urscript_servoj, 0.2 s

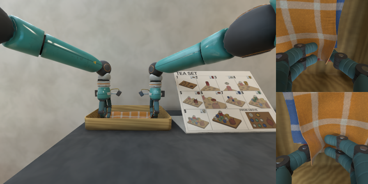R joints 110 31 -86 46 99 -81 38, 650 -85 832, 0 1 -100, 100 1 0, 7, tips 0 -12 144, 12 12 146, -12 11 146. L joints 111 45 -92 62 -78 77 -140, 632 163 836, 0 0 -100, -100 -1 0, 15, tips 0 17 146, 12 -15 146, -12 -15 146. Torso joints 410. Base. Head 0 6. Camera 192 0 1003, 99 0 -10, 0 -100 0
servoj([1.9187, 0.5388, -1.4982, 0.8087, 1.7246, -1.4121, 0.6563]) # right
rq_move(241) # right
set_thumb([0.000, -0.012, 0.144]) # right
set_index([0.012, 0.012, 0.146]) # right
set_middle([-0.012, 0.011, 0.146]) # right
servoj([1.9322, 0.7931, -1.6042, 1.0898, -1.3527, 1.3421, -2.4501]) # left
rq_move(225) # left
set_thumb([0.000, 0.017, 0.146]) # left
set_index([0.012, -0.015, 0.146]) # left
set_middle([-0.012, -0.015, 0.146]) # left
set_torso([0.410])
set_base([0.000, 0.000, 0.0000])
set_head([0.0005, 0.1003])

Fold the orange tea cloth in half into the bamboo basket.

servoj([1.9198, 0.5445, -1.4978, 0.8206, 1.7242, -1.4125, 0.6628]) # right
rq_move(236) # right
set_thumb([0.000, -0.014, 0.145]) # right
set_index([0.012, 0.013, 0.147]) # right
set_middle([-0.012, 0.012, 0.146]) # right
servoj([1.9340, 0.7973, -1.6041, 1.0982, -1.3530, 1.3426, -2.4455]) # left
rq_move(226) # left
set_thumb([0.000, 0.017, 0.145]) # left
set_base([0.000, 0.000, -0.0002])
